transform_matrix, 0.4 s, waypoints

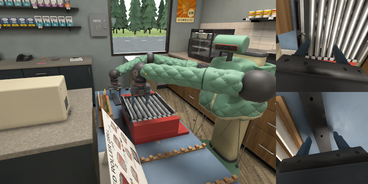R 891 -351 33, 0 1 -100, -100 -7 0, 70. L 801 125 190, -3 -10 -100, -99 10 2, 72. Base. Camera 1037 899 613, -25 -88 -40, -96 28 0
right matrix: 0.065 -0.998 0.004 0.891 -0.998 -0.065 0.007 -0.351 -0.006 -0.005 -1.000 0.033; gripper: 0.070
left matrix: -0.101 -0.995 -0.027 0.801 -0.990 0.103 -0.095 0.125 0.097 0.017 -0.995 0.190; gripper: 0.072
base: 0.000 0.000 0.000

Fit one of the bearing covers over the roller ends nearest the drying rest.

right matrix: 0.065 -0.998 0.004 0.891 -0.998 -0.065 0.005 -0.351 -0.005 -0.004 -1.000 0.032
left matrix: -0.191 -0.979 -0.068 0.944 -0.959 0.201 -0.201 0.199 0.210 0.027 -0.977 0.200
